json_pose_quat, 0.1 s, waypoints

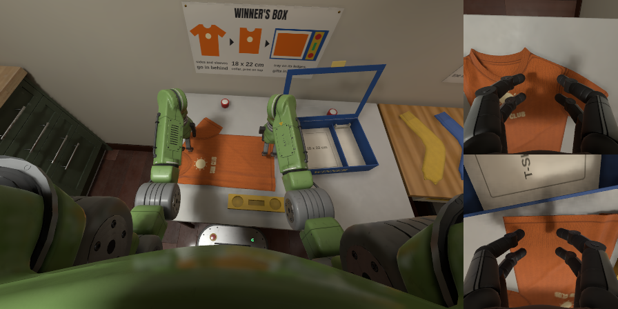R 497 -125 60, 0 0 -100, -100 0 0, 51, tips 18 -33 147, 18 33 147, -18 33 147, -18 -34 147. L 497 222 60, 1 0 -100, 100 -1 1, 51, tips 19 33 147, 18 -33 147, -18 -34 147, -18 34 147. Base. Camera 95 5 778, 44 3 -90, 7 -100 0
{"right": {"position": [0.497, -0.125, 0.060], "rotation": [0.001, -0.705, 0.709, -0.001], "gripper": 0.051, "thumb": [0.018, -0.033, 0.147], "index": [0.018, 0.033, 0.147], "middle": [-0.018, 0.033, 0.147], "ring": [-0.018, -0.034, 0.147]}, "left": {"position": [0.497, 0.222, 0.060], "rotation": [0.002, 0.710, 0.705, 0.002], "gripper": 0.051, "thumb": [0.019, 0.033, 0.147], "index": [0.018, -0.033, 0.147], "middle": [-0.018, -0.034, 0.147], "ring": [-0.018, 0.034, 0.147]}, "base": [0.000, 0.000, 0.000]}

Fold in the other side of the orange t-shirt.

{"right": {"position": [0.496, -0.125, 0.053], "rotation": [0.003, -0.705, 0.709, -0.001], "gripper": 0.038, "thumb": [0.018, -0.029, 0.145], "index": [0.018, 0.027, 0.145], "middle": [-0.018, 0.027, 0.146], "ring": [-0.018, -0.028, 0.145]}, "left": {"position": [0.497, 0.222, 0.053], "gripper": 0.037, "thumb": [0.019, 0.029, 0.146], "index": [0.018, -0.027, 0.145], "middle": [-0.018, -0.027, 0.145], "ring": [-0.018, 0.027, 0.146]}}
